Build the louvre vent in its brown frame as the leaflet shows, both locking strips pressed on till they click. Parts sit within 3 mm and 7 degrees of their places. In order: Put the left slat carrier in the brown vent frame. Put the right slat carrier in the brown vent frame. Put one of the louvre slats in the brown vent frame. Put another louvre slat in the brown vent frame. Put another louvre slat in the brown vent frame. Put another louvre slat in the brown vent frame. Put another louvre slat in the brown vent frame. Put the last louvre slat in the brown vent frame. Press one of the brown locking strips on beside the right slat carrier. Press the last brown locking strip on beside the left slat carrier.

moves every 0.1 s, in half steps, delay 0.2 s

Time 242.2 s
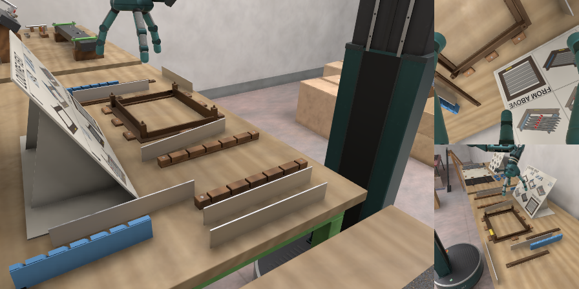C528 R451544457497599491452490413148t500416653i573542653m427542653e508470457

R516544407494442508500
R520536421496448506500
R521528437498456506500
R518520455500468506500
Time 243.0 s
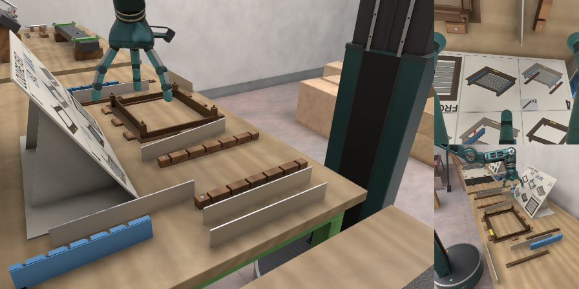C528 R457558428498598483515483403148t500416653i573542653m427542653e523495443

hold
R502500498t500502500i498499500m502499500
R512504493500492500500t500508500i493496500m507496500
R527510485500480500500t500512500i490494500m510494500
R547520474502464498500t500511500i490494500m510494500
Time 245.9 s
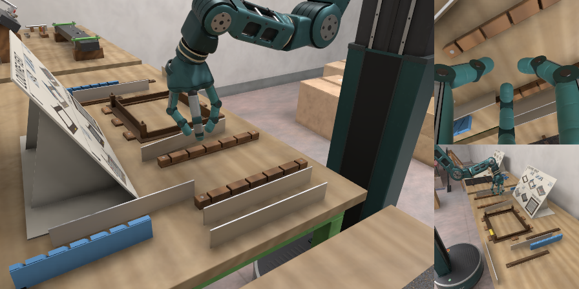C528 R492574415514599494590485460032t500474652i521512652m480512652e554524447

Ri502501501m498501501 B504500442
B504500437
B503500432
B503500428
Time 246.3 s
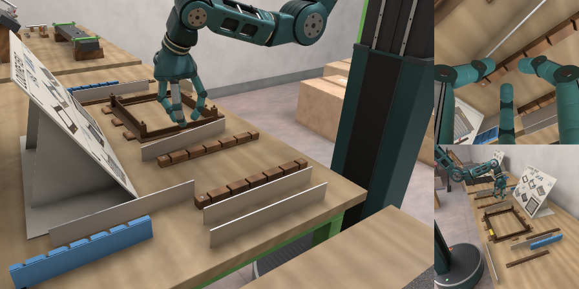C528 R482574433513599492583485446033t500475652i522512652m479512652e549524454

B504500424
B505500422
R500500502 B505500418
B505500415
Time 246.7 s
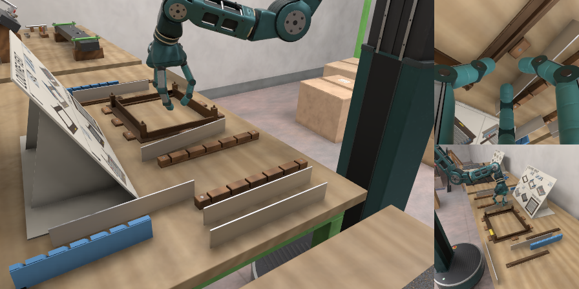C528 R474574459511599489570484430034t500475652i522513652m478513652e543524466

B504500413
B504500413
B505500413
B505500413
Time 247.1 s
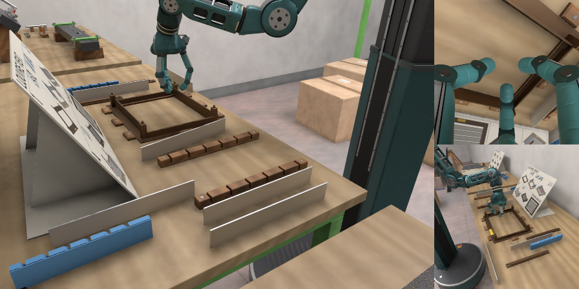C528 R470574491508599487551484415034t500475652i522513652m478513652e540524480

B505500412
B505500413
B505500415
B504500417
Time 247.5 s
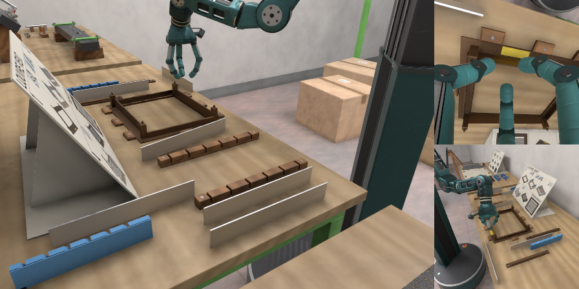C528 R476574524505599485528484405034t500475652i522513652m478513652e541524496

B504500420
B504500423
B505500427
B504500431
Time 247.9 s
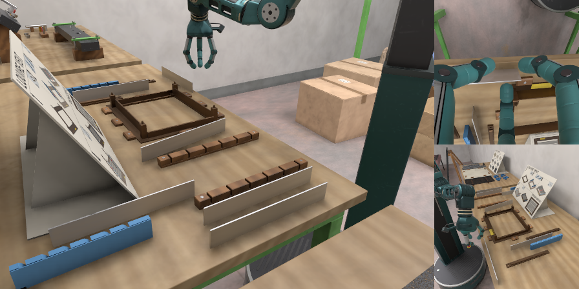C528 R487574550501599484507484401034t500475652i522513652m478513652e545524510

B504500436
B503500441
R500500498 B503500446
B503500451
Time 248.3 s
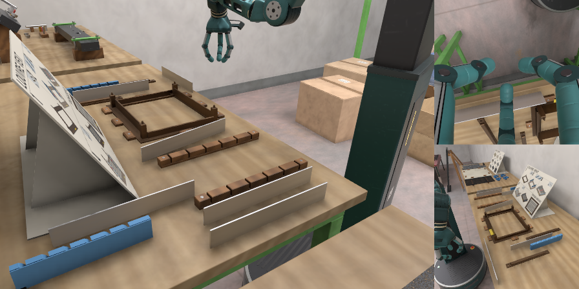C528 R505574575498599485484484403034t500475652i522513652m478513652e551524521

B503500457
R498500500 B502500464
B502500471
B501500478
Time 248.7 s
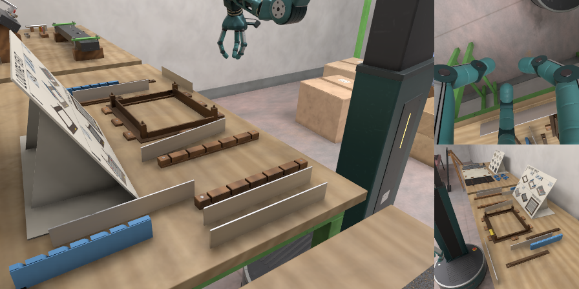C528 R519574587495599485470484406034t500475652i522513652m478513652e557524528

B501500484
R498498498 B501500491
B501500498
B504500507
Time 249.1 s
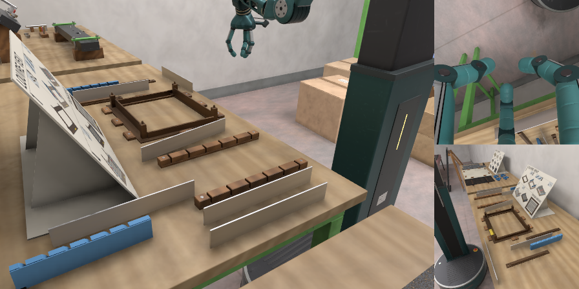C528 R526574593495599485464484408034t500475652i522513652m478513652e560524531

B510500518
B516500529
R496504502 B522501539
B527501547
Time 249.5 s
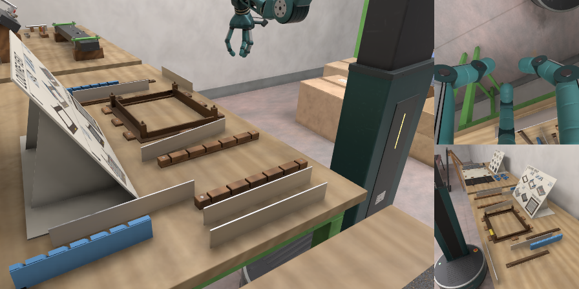C528 R525573593494599486464485408034t500475652i522513652m478513652e558524532

B532502554
R496500500 B537502562
B541502569
B543503573
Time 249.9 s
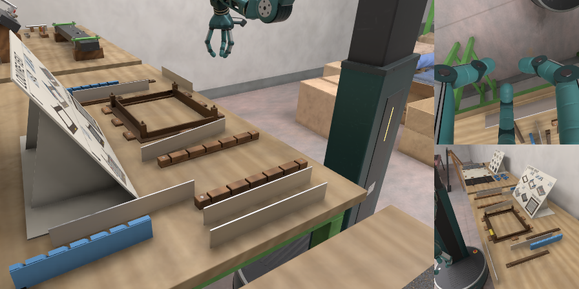C528 R505574591496599485475485404034t500475652i522513652m478513652e544524535

B545503579
B546504581
B547504582
B547504581
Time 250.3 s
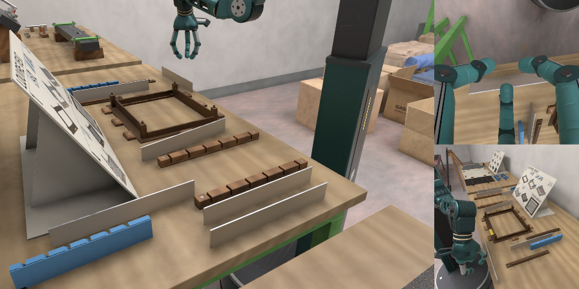C528 R468574581500599484499484401034t500475652i522513652m478513652e521524536

B546504578
R500500498 B544503576
B541503571
B538503566
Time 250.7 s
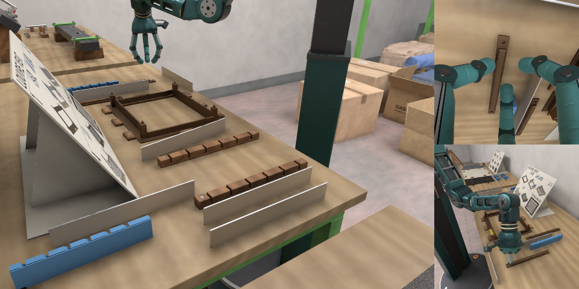C528 R433574562504599485523484404034t500475652i522513652m478513652e496524531

B534503560
B530502552
B525502542
R502498502 B519501532
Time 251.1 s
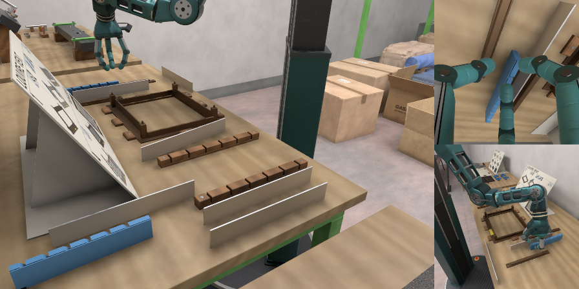C528 R409574540507599486541484410034t500475652i522513652m478513652e477524522

B513501523
R504498504 B508501514
hold
hold
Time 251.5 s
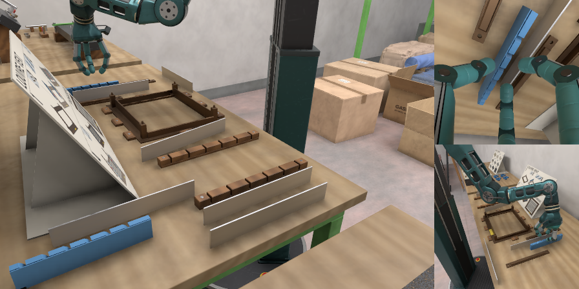C528 R398574528509599487550484415034t500475652i522513652m478513652e468524517

hold
hold
hold
hold
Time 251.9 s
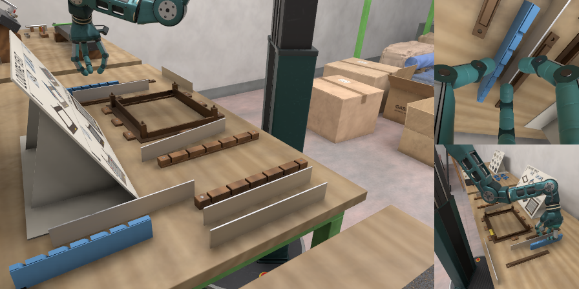C528 R398574527508599487551485415034t500475652i522513652m478513652e467524516

hold
hold
hold
R494498490500498500500t500499500i501500500m499501500 B500500500
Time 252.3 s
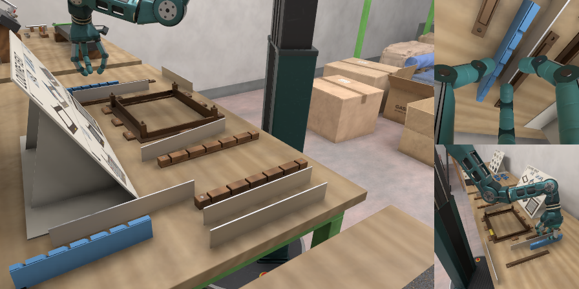C528 R398574526508599487551485416034t500475652i522513652m478513652e467524516

R487496481500496500500
R487502479500496502500
R491512486
R496512492500498500500
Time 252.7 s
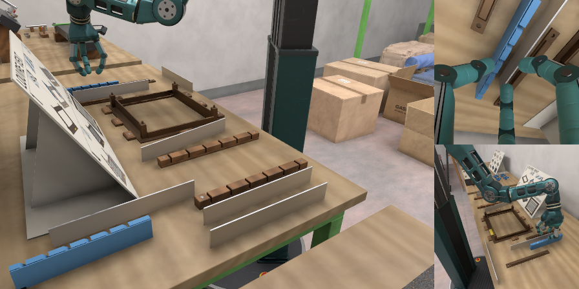C528 R397573525508599487552484416034t500475652i522513652m478513652e466523516

hold
hold
hold
R500512500
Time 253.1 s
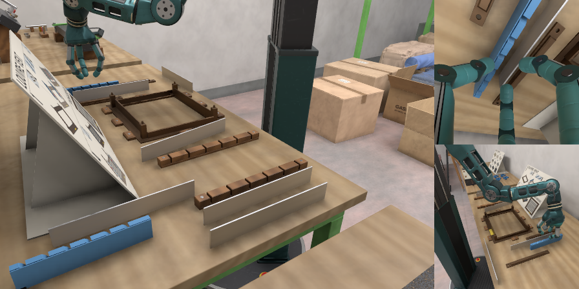C528 R396575522508599487554485417035t500474652i523513652m477513652e466523515

R500526500
R500538502
R500542502
R500538502
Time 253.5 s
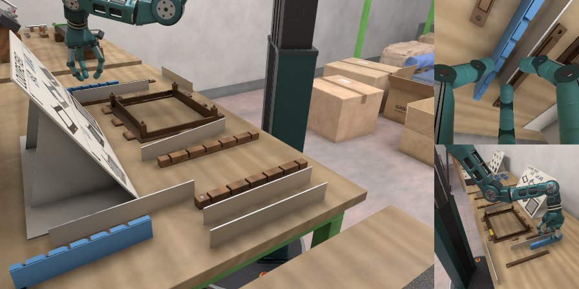C528 R396577522508599487554485417035t500474652i523513652m477513652e466523515

R500532500
R500518500
R500506500
hold
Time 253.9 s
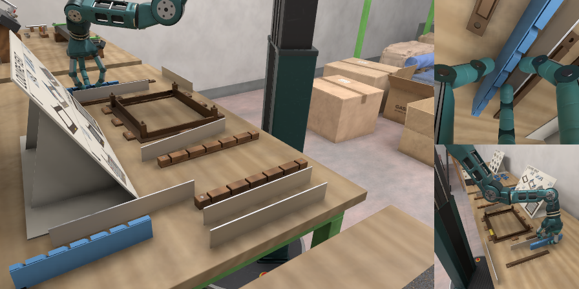C528 R395585523508599487554485417035t500474652i523513652m477513652e466523515

Rt500502500i498499500m502499500
Rt500505500i496498500m504498500
hold
Rt500505500i496497500m504498500
Rt500505500i496497500m504498500
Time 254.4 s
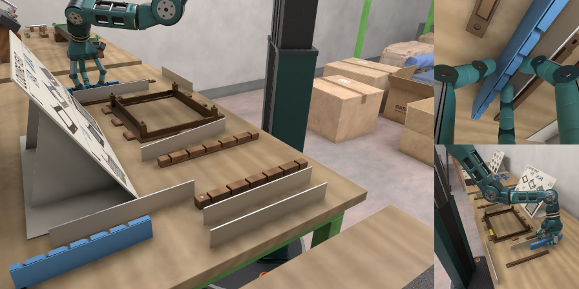C528 R395586523508599487554485417030t500477652i521512653m479512652e466523515

Ri496497500m504498500
Rt500505500i495497500m504497500
Rt500499500i495497500m505497500
Rt500499500i495497500m505497500
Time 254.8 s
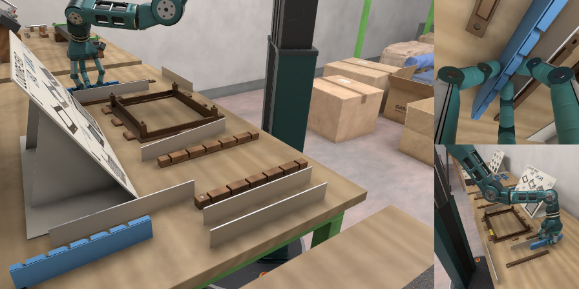C528 R395586523508599487554485417021t500482653i517510653m483510653e466523515

Ri494496499m505497499
Ri494496499m501500499
Ri494496499
Ri494496499
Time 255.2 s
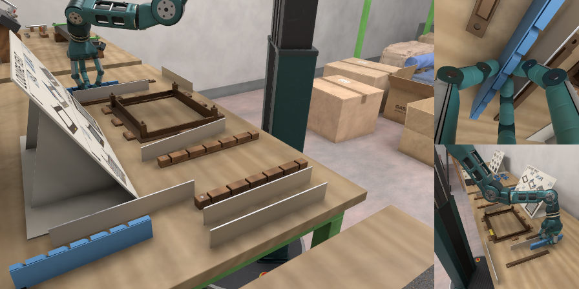C528 R395586523508599487554485417016t500480653i512507653m487507653e466523515

Ri493496499
Rt500506498i492496496m505497498
Rt500517492i480489486m518490489
Rt500526485i471483474m528484479
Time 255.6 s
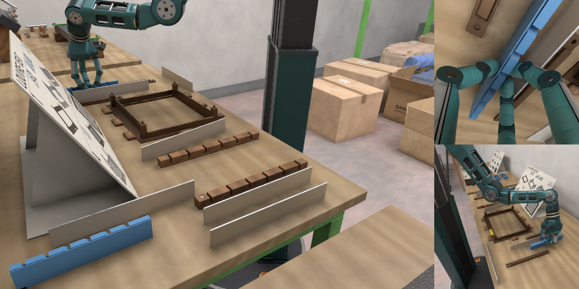C528 R396586523508599487554485417014t500479653i509505654m487508652e466523515

Rt500530482i469482471m527485478
Ri471483473m522487482
Rt500529483i472483475m521487483
Ri472483475
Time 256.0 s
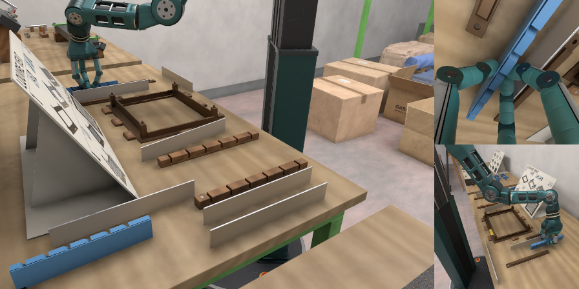C528 R395586523508599487554485417005t500480653i506503651m494503648e466523515

Ri472482475m521487483
Ri472482475m521487483
R500496500i473482475
R500486500498500498500i473482475m524486480
R500474500492500496500i473482475
R498464502477500487500t500529482i473482476m523486480
R498460504465500478500i474482476
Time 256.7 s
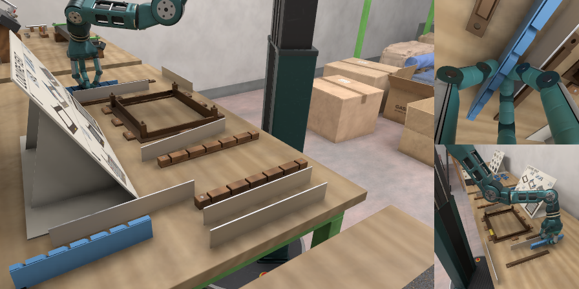C528 R396585523509599487554484417005t500480653i506503651m494503648e466523515

R498456506467500476500i474482476m523486480
R498454504475500479500i474482477m523486480
R502462498483504485500i474482477m523486480
R508476492490510494500i474482477m523485480
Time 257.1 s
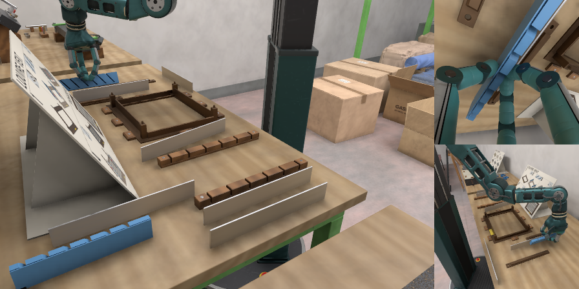C528 R396578523519594470551465422005t500480652i506503651m494503648e458518520

R521490485490522496500i474482477
R531498477484534495500i474482477
R540504468480548495500i475482477
R546506458480558497500i475481477
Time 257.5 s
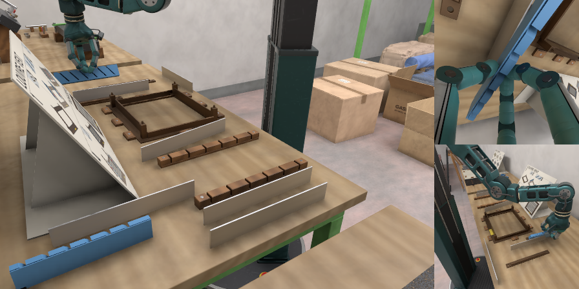C528 R397571521524587457541451423005t500480652i505503651m494503648e456516522

R548506448480562497500i475481477
R547504440482564499500i475481477
R547502434486566499500i475481477
R547502432490566500500t500530482i475481477
